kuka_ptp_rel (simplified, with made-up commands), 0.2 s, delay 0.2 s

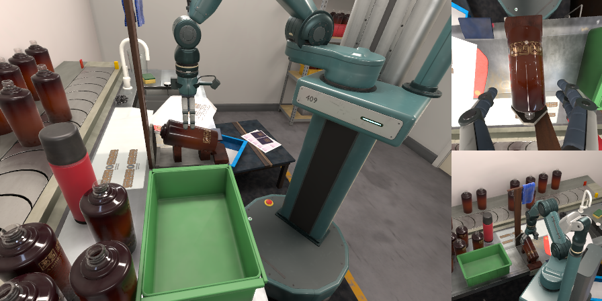R joints 81 -49 41 107 0 32 -86, 363 -309 158, 0 0 -100, 57 82 0, 90, tips 0 -52 123, 10 52 123, -10 52 123. Torso joints 679. Camera 746 191 492, -61 -54 -58, -70 71 8

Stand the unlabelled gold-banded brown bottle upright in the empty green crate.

PTP_REL {A1 -0.97, A2 1.11, A3 5.07, A4 -2.22, A5 0.06, A6 -2.79, A7 -0.68}
GRIP(89.2)
